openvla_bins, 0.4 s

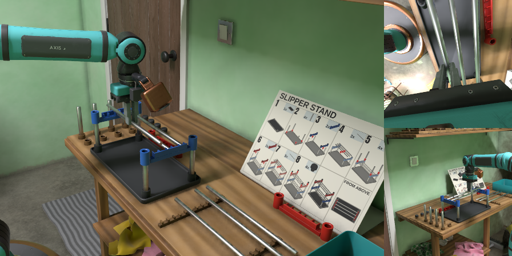R -187 -26 1200, -3 91 42, 81 -22 54, 11. Base. Camera 671, 2 -91 -41

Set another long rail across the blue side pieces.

125 134 132 127 128 127 0 128 128 128
